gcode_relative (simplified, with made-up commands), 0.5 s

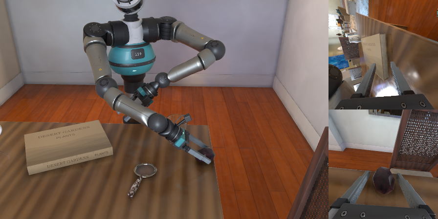R 587 81 886, 37 72 -58, 89 -45 1, 80. L 262 -144 946, -1 -82 -58, 1 58 -82, 43. Camera 1432 -487 1611, -80 37 -47, 42 91 0

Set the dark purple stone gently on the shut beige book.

T1 G91 G1 X2.4 Y3.8 Z-8.7
